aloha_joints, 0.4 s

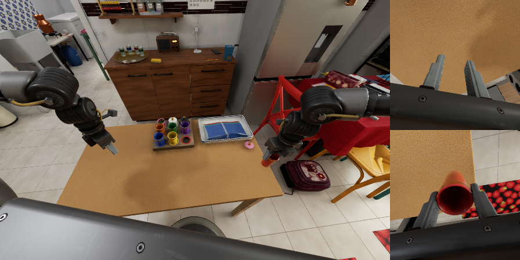R joints 106 39 -119 118 -68 2 -31, 458 -278 124, 0 0 -100, 30 -95 0, 50. L joints 119 66 -122 134 -78 5 126, 367 403 167, 0 0 -100, -49 -87 1, 34. Torso joints 740. Base. Camera 127 11 633, 64 10 -76, 15 -99 0
[2.078, 1.144, -2.137, 2.336, -1.356, 0.083, 2.196, 0.31, 1.850, 0.680, -2.079, 2.067, -1.184, 0.041, -0.534, 0.46, 0.740, 0.000, 0.000, 0.000]

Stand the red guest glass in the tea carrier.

[2.079, 1.146, -2.137, 2.339, -1.358, 0.083, 2.196, 0.31, 1.851, 0.678, -2.078, 2.067, -1.184, 0.042, -0.534, 0.40, 0.740, 0.000, 0.000, 0.115]
